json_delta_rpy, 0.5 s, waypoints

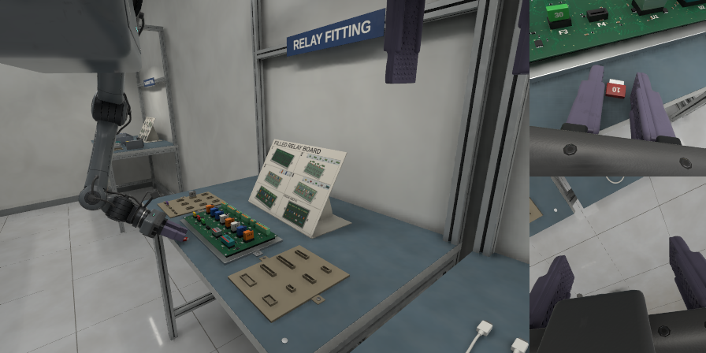R 329 -360 462, 0 0 -100, 0 -100 0, 94. L 122 359 16, 84 -22 -50, -25 -97 0, 28. Base. Camera 115 -525 443, 31 91 -28, 94 -34 -4

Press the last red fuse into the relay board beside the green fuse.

{"right": {"position": {"x": 0.3, "y": 0.1, "z": 0.2}}, "left": {"position": {"x": 2.1, "y": -0.5, "z": -2.9}, "grip": 0.00}, "base": {"forward": 0.1, "left": -0.1, "turn_left": 0.0}}
